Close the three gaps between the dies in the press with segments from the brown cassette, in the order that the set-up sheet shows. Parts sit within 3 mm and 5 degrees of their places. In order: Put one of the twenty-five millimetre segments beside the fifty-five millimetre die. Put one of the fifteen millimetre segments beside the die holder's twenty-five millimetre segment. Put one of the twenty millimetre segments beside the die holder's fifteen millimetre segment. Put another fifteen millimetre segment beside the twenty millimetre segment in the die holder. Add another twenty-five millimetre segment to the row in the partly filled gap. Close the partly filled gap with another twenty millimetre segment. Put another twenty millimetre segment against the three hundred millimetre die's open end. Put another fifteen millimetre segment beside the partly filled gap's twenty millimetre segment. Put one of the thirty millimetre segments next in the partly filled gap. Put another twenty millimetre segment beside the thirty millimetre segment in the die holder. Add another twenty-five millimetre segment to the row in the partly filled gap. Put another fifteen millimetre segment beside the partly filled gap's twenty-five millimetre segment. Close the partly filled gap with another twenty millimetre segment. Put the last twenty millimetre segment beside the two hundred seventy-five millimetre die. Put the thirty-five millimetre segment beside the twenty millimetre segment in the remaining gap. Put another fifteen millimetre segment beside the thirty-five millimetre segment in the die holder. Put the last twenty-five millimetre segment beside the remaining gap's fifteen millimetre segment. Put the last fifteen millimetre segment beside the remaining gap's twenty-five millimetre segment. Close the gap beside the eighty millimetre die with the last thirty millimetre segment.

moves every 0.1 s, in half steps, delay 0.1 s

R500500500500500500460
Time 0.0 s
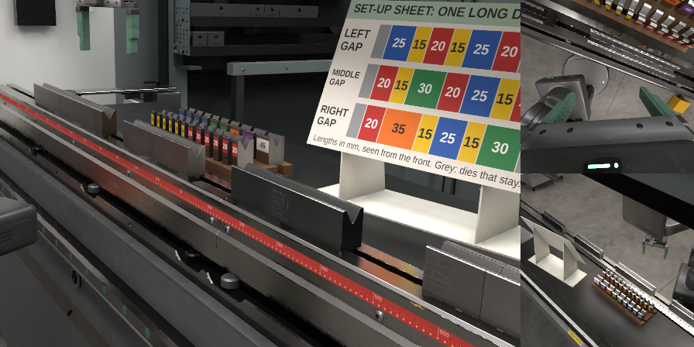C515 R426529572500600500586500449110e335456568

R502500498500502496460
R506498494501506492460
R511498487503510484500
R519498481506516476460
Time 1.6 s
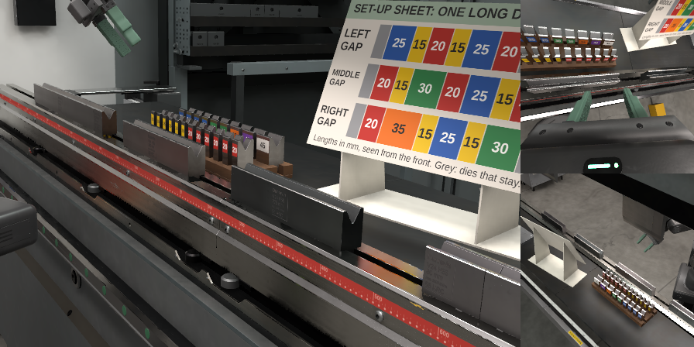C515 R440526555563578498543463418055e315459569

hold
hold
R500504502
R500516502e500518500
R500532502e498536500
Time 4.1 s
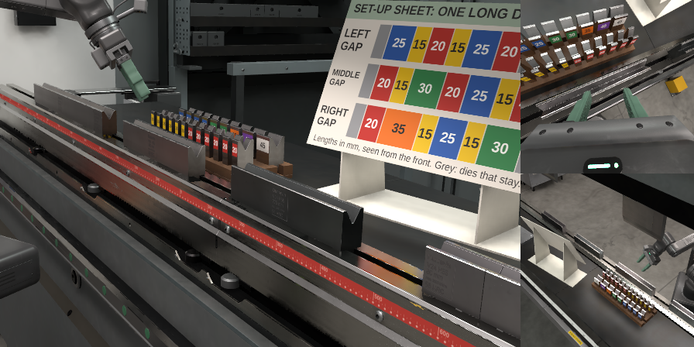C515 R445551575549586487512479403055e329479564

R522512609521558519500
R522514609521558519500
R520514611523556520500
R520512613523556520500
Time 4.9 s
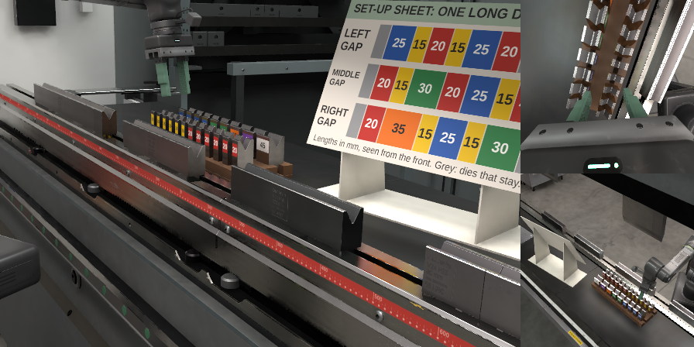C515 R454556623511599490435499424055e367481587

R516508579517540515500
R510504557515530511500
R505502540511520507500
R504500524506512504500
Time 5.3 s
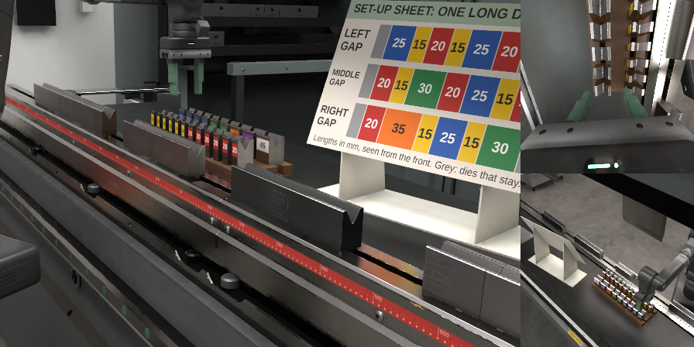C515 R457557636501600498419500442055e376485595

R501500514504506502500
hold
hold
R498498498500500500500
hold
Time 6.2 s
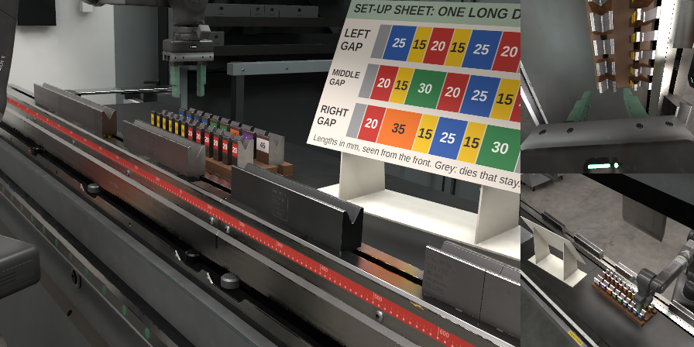C515 R458561638500600500417500444055e377486596

R498570498
R498570498
R498560500
R498538500
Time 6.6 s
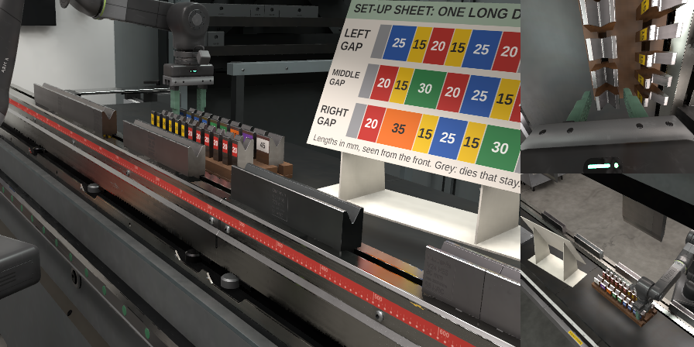C515 R458576638500600500417499445055e380487598

R498520498
R498508498
hold
hold
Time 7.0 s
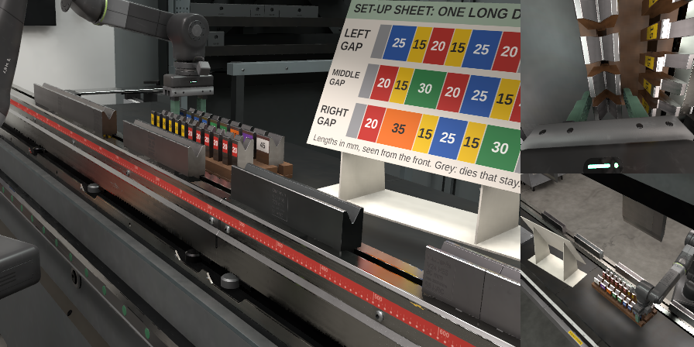C515 R458579638500600500417500445055e381488598

R498498498500500500460
R498498498500500500460
R498498500500500500460
R498498500500500500460
R498498500500500500464
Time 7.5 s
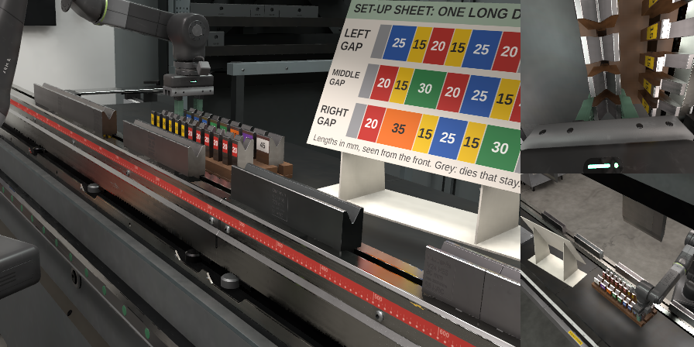C515 R458579638499600500417499445036e381488599

hold
R498492500
R498480500
R498460498
R498442498502500498500
R498430498
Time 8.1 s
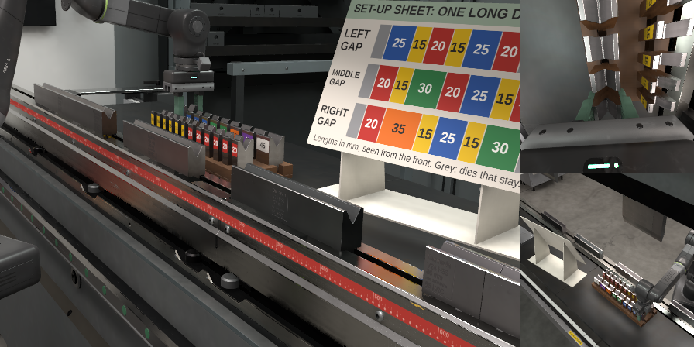C515 R458575638499600499417499445036e380487598

R496424498
R498436500
R498454500
R498474498
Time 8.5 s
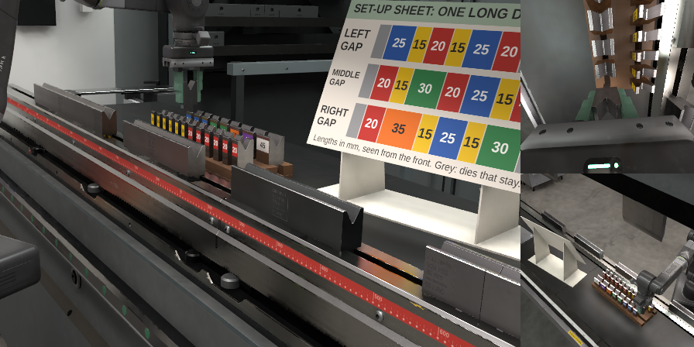C515 R458560638500600500417500445036e377486595

R498488498
hold
hold
hold
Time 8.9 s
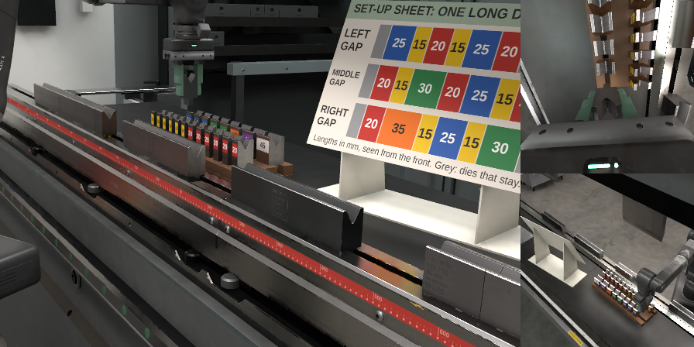C515 R458558638500600500417500445036e377486595

hold
hold
R494494498
hold
R496494498
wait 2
R485496493
R473496484
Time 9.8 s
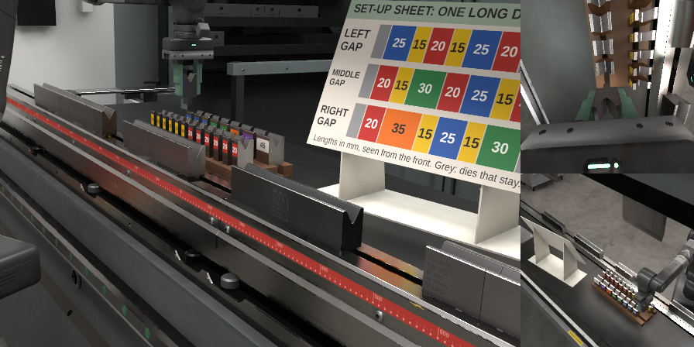C515 R457558638500600500417500445036e376485595

R454496475
R440496468
R427496459
R419496456
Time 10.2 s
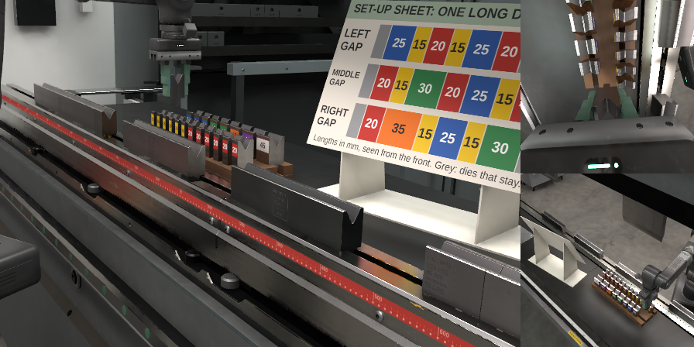C515 R447558632500600500417500445036e365481587

R417496454
R417496456
R425496459
R435496464
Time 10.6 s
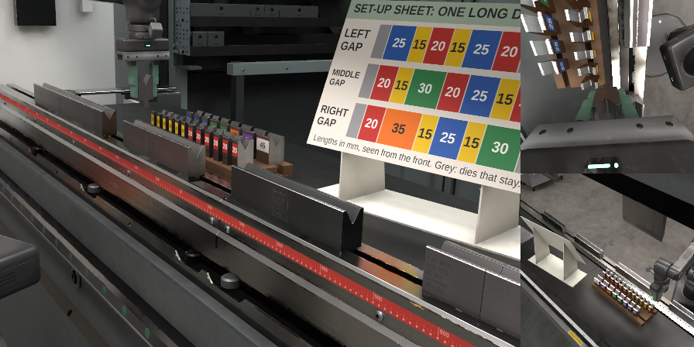C515 R432558624500600500417500445036e354478578

R452496473
R467496482
R481496489
R489498493
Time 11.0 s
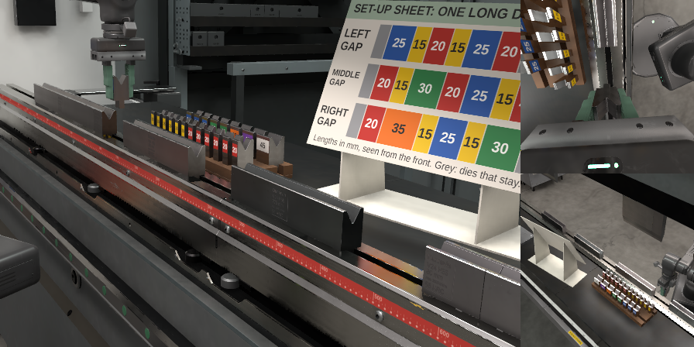C515 R421558618500600500417500445036e344478570

R494498496
hold
hold
hold
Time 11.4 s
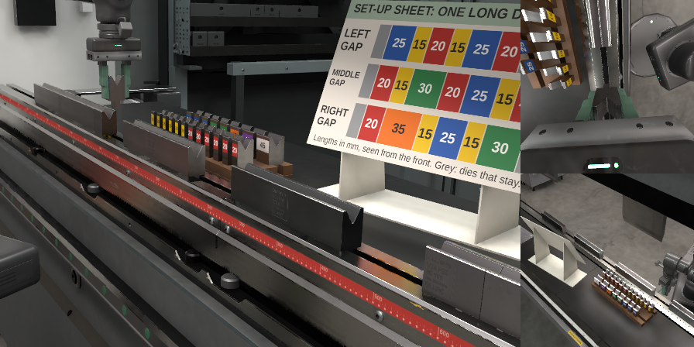C515 R419558617500600500417500445036e343478569

hold
hold
R500498502
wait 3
R495504508
R487514519
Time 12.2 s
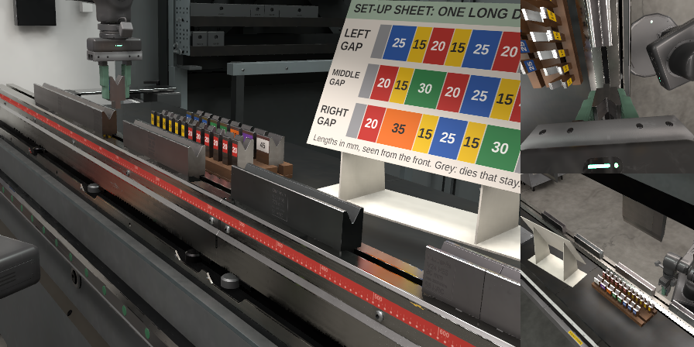C515 R419558617500600500417500445036e343478569

R484530523
R486544523
R489552517
R493548511
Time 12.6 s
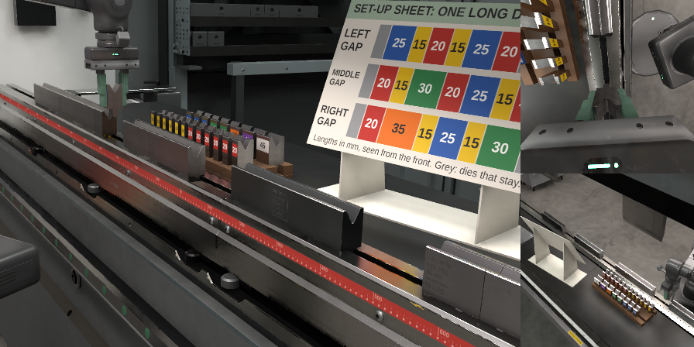C515 R417565622500600500417500444036e345478571

R496534504500498500500
R498522500
hold
R500500500
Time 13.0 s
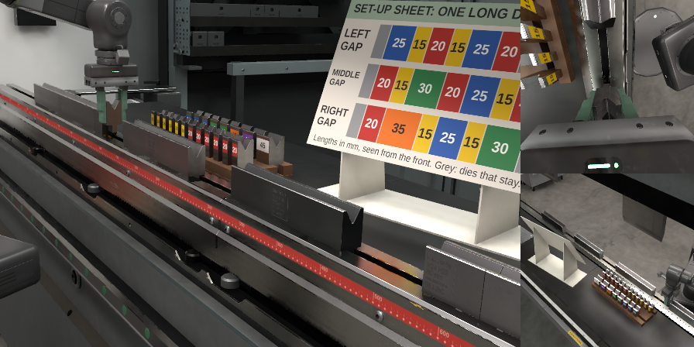C515 R416574623500600500417500444036e347478573

hold
hold
R498498498
R498500500
R496504502
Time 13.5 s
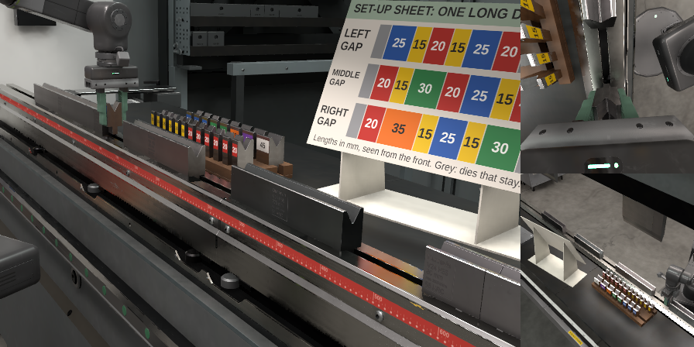C515 R416574623500600500417500444036e348478573

R496508502
R496508502
R498506502
R498508504
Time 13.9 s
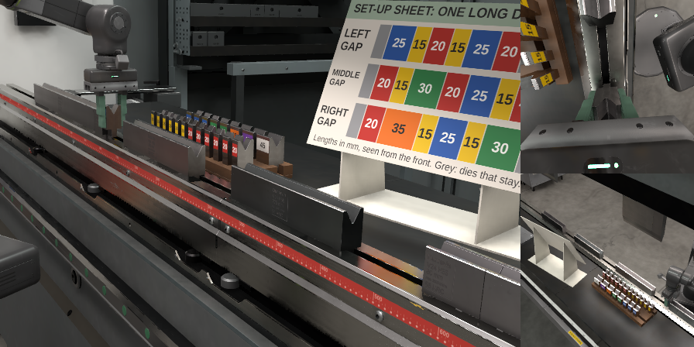C515 R415576623500600500417500444036e348478574

R496508504
R496508502
R496508500
R498506500
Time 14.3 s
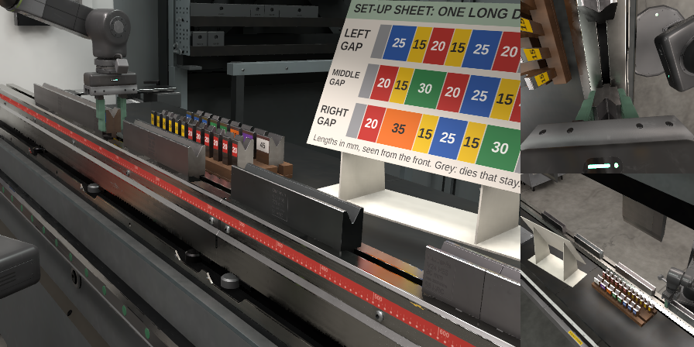C515 R415578624500600500417500444036e349478575

R500506500500500500519
hold
R498500500
hold
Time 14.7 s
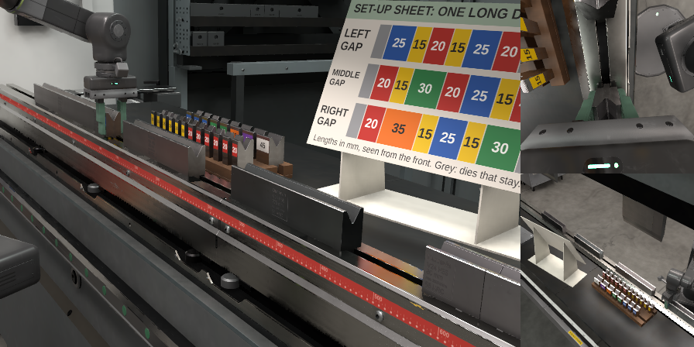C515 R415580624500600500417500444039e349478576

hold
hold
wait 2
R500480500
R500460500
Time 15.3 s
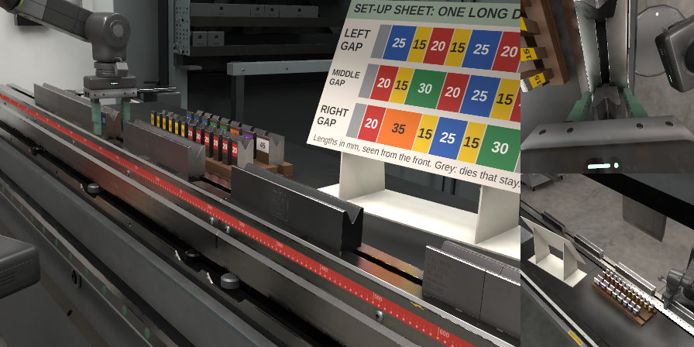C515 R415579624500600500417499444055e349478576

R500442500
R500434500
R510442501
R522458502
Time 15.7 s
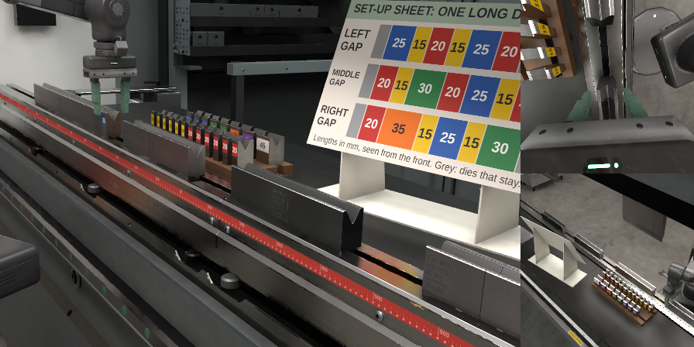C515 R416565625500600500417500444055e346478572

R540476505
R555488506
R567496509500502500500
R573500511
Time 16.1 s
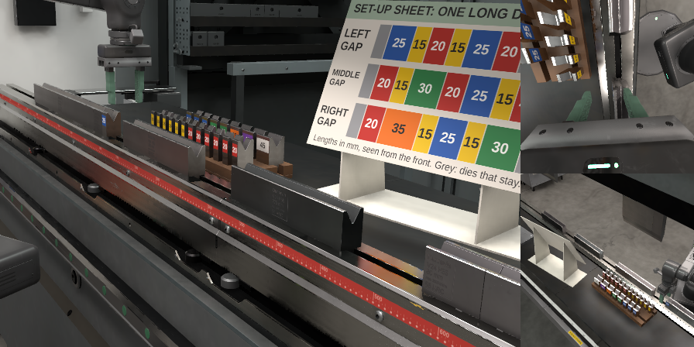C515 R425562626500600500417500444055e350478575

R569500509
R559500508
R542500505
R530500504
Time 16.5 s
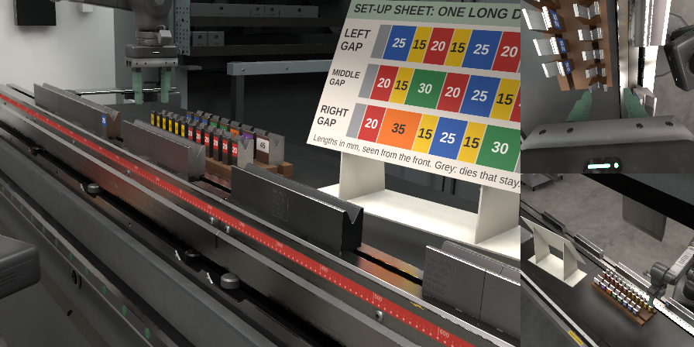C515 R439562628499600500417499445055e360480583

R516498503
R508498501
hold
hold
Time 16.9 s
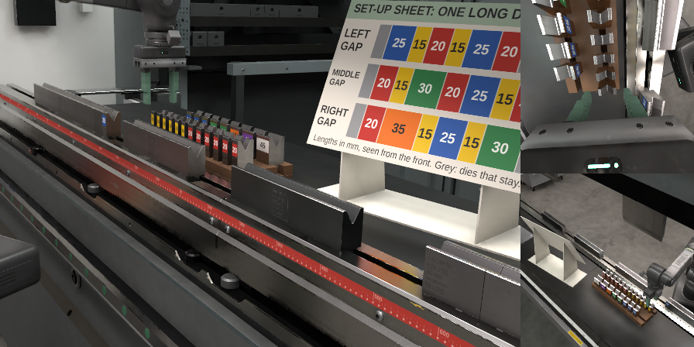C515 R443562628500600500417499445055e364481586

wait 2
R500512498
R500528498
R500544498
R498556498
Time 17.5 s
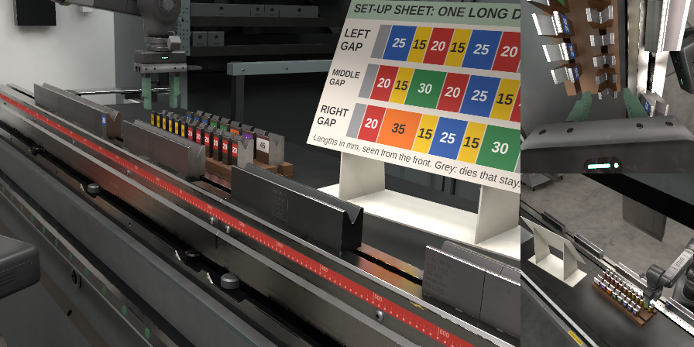C515 R443566628500600500417500445055e364481586

R498556500
R498546500
R498530500
R498516498
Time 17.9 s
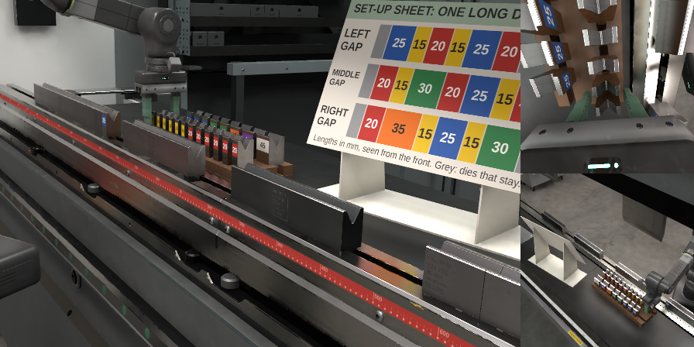C515 R443577628500600500417499445055e367482589

hold
hold
R498500500500500498460
R498500500500500498460
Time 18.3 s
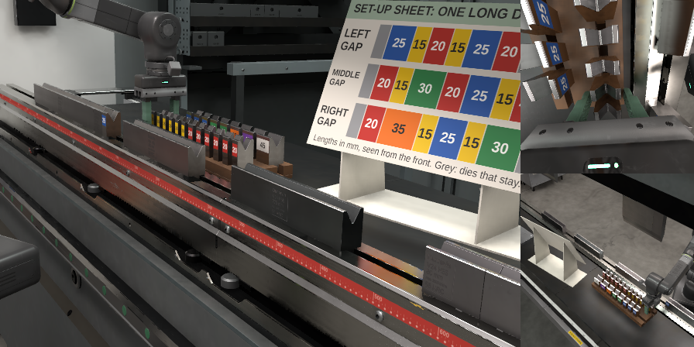C515 R443579628500600500417500445055e368482589

R498498500500500500460
hold
R498500498500500500460
R498500498500500500490
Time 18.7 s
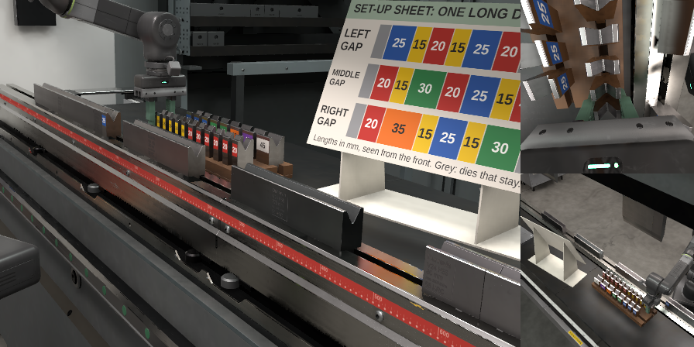C515 R443579628500600500417500445036e368482589

R498498498500500500490
R500488500500500500490
R498472500
R498452498
R498436498
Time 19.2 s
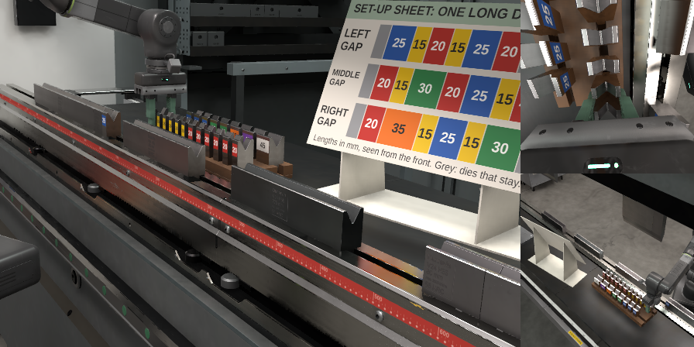C515 R443575628500600500417500445036e366481588

R498428500
R498430500
R498448500
R498466498
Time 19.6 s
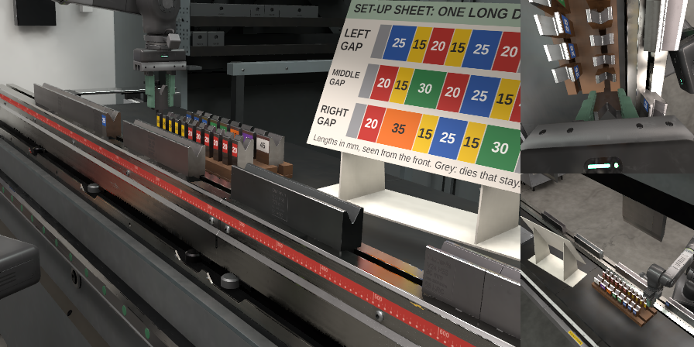C515 R443562628500600500417500445036e364480586

R498484498
hold
R500498500
hold
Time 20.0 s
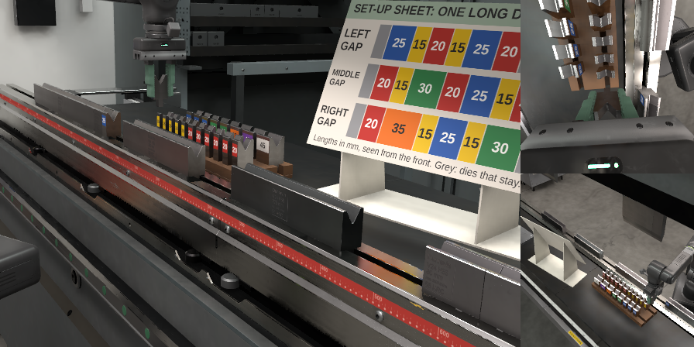C515 R443558628500600500417500445036e363480585

R496498498
R485498493
R471498488
R448504480
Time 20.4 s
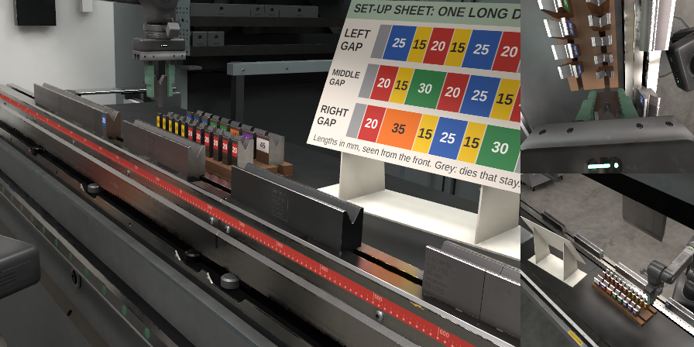C515 R442558627500600500417500445036e362480584

R432512471502498500500
R428528467
R432544469
R444552476
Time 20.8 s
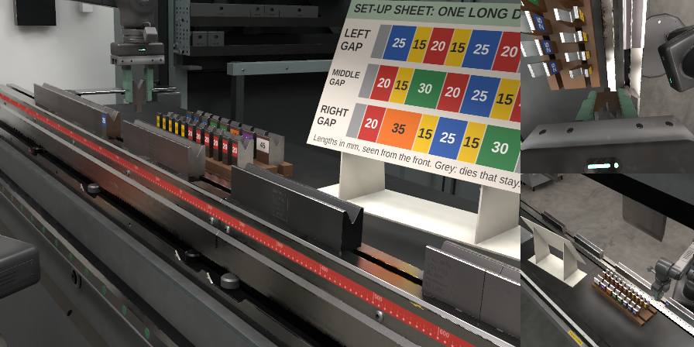C515 R427563621500600501417501444036e350478575

R459550483
R475538490
R488522495
R494510498
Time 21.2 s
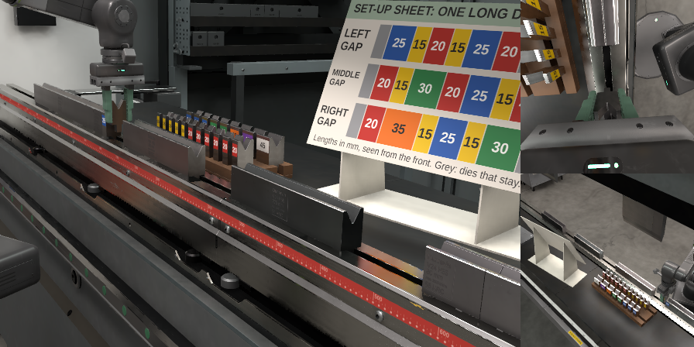C515 R420572618500600500417500444036e347478573

hold
hold
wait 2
R498502502
R498508502
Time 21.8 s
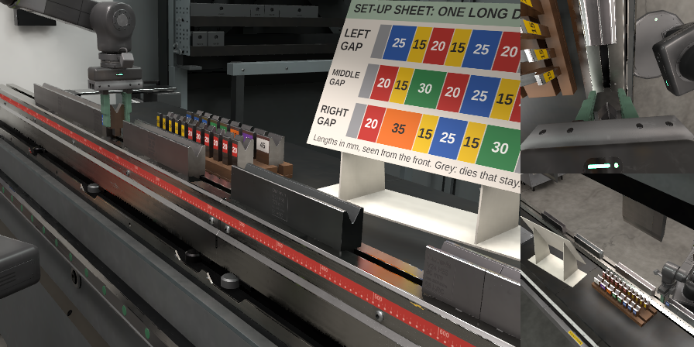C515 R419574618500600500417500444036e347478573

R496510502
R496508504
R496508504
R498510502
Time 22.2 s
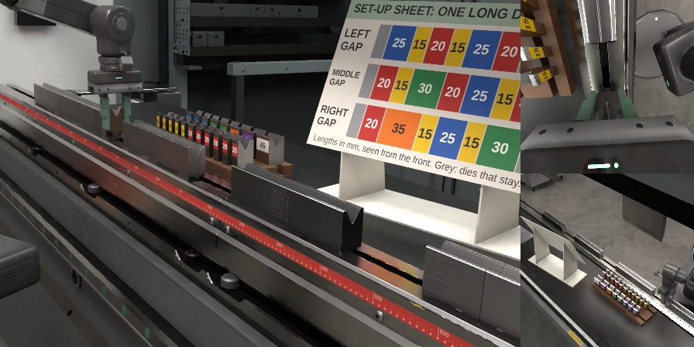C515 R419576618500600500417500444036e348478574

R498510502
R496508502
R496508502
R498508500500500500519
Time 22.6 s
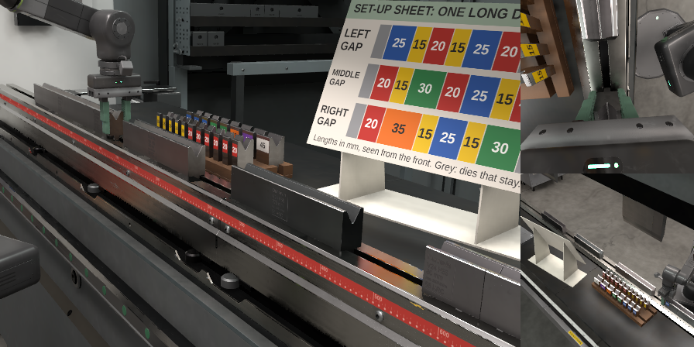C515 R418578619500600500417500444036e349478574

R500504500
hold
hold
hold
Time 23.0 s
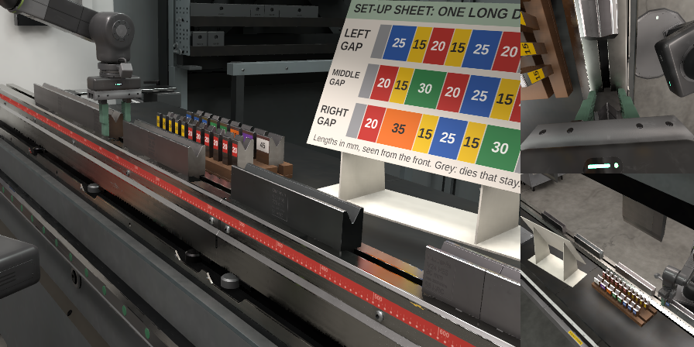C515 R418579619500600500417500444048e349478575

hold
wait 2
R500480500
R500460500
R498444498
